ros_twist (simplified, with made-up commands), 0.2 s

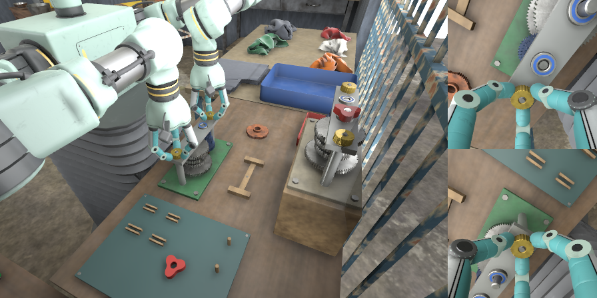R 357 -128 124, 0 0 -100, -100 1 0, 22, tips 0 -19 146, 16 10 146, -17 9 146. L 362 50 124, 0 -1 -100, -51 -86 0, 22, tips 0 19 146, 17 -8 146, -17 -9 146. Base. Camera 620 -465 494, -29 69 -66, 93 37 -2

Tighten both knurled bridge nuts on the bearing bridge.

right_twist: {linear: {x: 0.000, y: 0.000, z: 0.000}, angular: {x: 0.00, y: -0.01, z: -2.20}}
right_gripper: {position: 0.008}
right_thumb: {thumb_x: 0.000, thumb_y: 0.000, thumb_z: 0.000}
right_index: {index_x: 0.000, index_y: 0.000, index_z: 0.000}
right_middle: {middle_x: 0.000, middle_y: 0.000, middle_z: 0.000}
left_twist: {linear: {x: 0.000, y: 0.000, z: 0.000}, angular: {x: 0.03, y: -0.01, z: -2.21}}
left_gripper: {position: 0.008}
left_thumb: {thumb_x: 0.000, thumb_y: 0.000, thumb_z: 0.000}
left_index: {index_x: 0.000, index_y: 0.000, index_z: 0.000}
left_middle: {middle_x: 0.000, middle_y: 0.000, middle_z: 0.000}
cmd_vel: {linear: {x: 0.000, y: 0.000}, angular: {z: 0.00}}
